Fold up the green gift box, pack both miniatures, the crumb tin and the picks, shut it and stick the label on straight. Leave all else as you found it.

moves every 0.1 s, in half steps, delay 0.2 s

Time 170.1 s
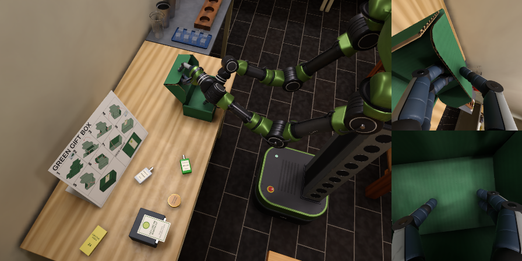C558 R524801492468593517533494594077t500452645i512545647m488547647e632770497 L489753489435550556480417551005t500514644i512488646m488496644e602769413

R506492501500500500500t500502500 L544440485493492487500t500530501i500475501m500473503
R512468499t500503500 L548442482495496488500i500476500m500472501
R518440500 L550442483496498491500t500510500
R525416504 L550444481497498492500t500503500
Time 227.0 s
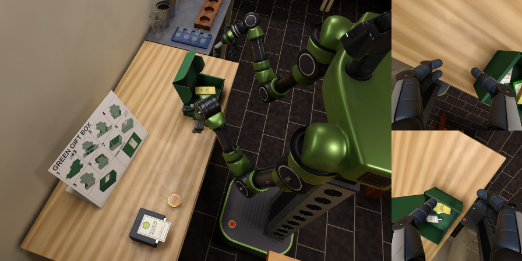C558 R543762532480598506595518526075t500453645i512545647m488546647e600763471 L506778428482598497489501599054t500536646i512465647m488465646e564767353

L457516367496494495500
L457516367496494495500
L457516367497494496500
L457516367497494496500
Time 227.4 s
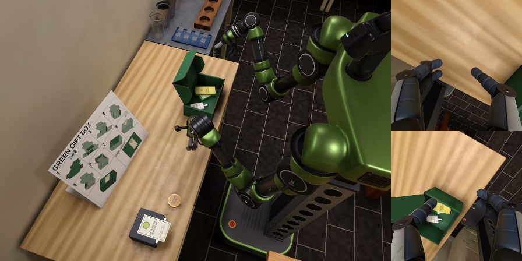C558 R543762532480598506595518526075t500453645i512545647m488546647e600763471 L499781406485599495485503599054t500536646i512465647m488465646e566770343

L457516367499496497500
L457514367499496497500
L457512367501496498500
L458512365503496499500
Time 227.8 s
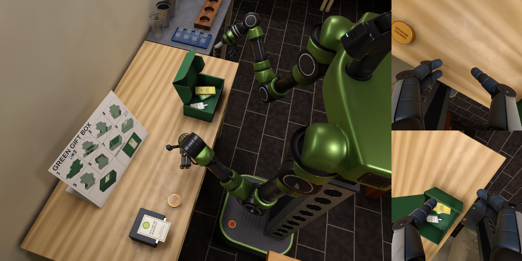C558 R543762532480598506595518526075t500453646i512545647m488546647e600763471 L492783385487599493483504598054t500536646i512465647m488465646e569771337

L461512364504494500500
L463510363506496501500
L471508379505496503500
L482504418
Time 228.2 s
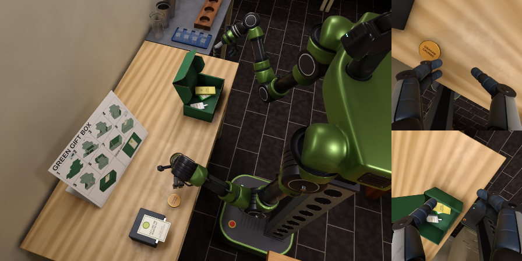C558 R543762532480598506595518526075t500453645i512545647m488546647e600763471 L485786364488599495480503598054t500536646i512465647m488465646e569771333

L493502458
hold
hold
hold
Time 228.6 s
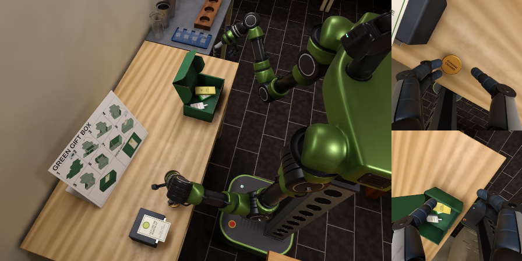C558 R543762531480598506595518526075t500453646i512545647m488546647e600763471 L481787349487599498479500598054t500536646i512465647m488465646e569771331

L514532491t500502500i500497500m500497500
L524564488501500498500t500511500i500489500m500489500
L527580487t500512500i500488500m500488500
L518572491
